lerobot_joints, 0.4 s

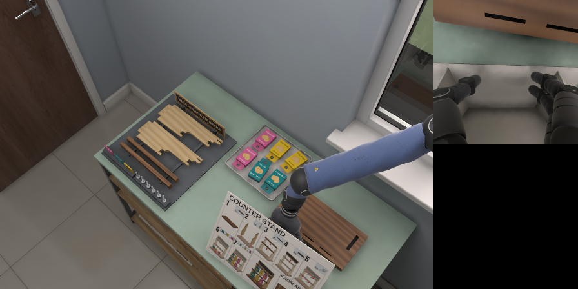R joints 82 2 -126 77 -41 16 -43, 680 182 42, -23 26 -94, -84 -54 6, 100, tips 0 -62 176, 15 60 178, -15 60 178. Torso joints 901. Base. Camera 213 510 1620, 51 -14 -85, -33 -94 -4
{"j1.pos": 81.6, "j2.pos": 2.4, "j3.pos": -126.1, "j4.pos": 77.1, "j5.pos": -40.6, "j6.pos": 15.5, "j7.pos": -43.2, "grip.pos": 65, "thumb_x.pos": 0.0, "thumb_y.pos": -61.9, "thumb_z.pos": 176.3, "index_x.pos": 15.2, "index_y.pos": 60.2, "index_z.pos": 178.0, "middle_x.pos": -15.2, "middle_y.pos": 60.2, "middle_z.pos": 178.0, "t1.pos": 901.3, "forward.pos": 0.0, "left.pos": 0.0, "turn_left.pos": 0.0}

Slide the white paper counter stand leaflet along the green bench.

{"j1.pos": 81.0, "j2.pos": 1.9, "j3.pos": -126.2, "j4.pos": 76.3, "j5.pos": -40.5, "j6.pos": 15.5, "j7.pos": -43.3, "grip.pos": 66, "thumb_x.pos": 0.0, "thumb_y.pos": -62.0, "thumb_z.pos": 176.2, "index_x.pos": 15.2, "index_y.pos": 60.6, "index_z.pos": 178.0, "middle_x.pos": -15.2, "middle_y.pos": 60.6, "middle_z.pos": 178.0, "t1.pos": 901.4, "forward.pos": 0.0, "left.pos": 0.0, "turn_left.pos": 0.0}
